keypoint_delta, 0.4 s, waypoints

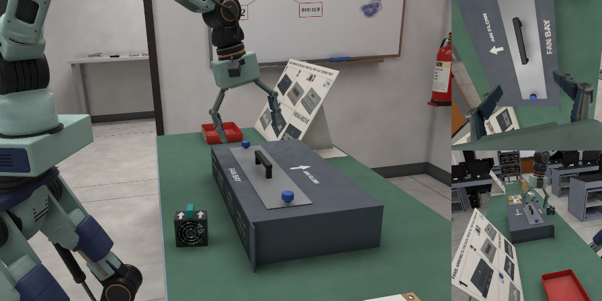R 49 259 920, 21 98 4, -95 21 -24, 124. Camera 332, -1 32 95, 100 4 0

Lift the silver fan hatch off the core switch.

R493503468514490422523501583
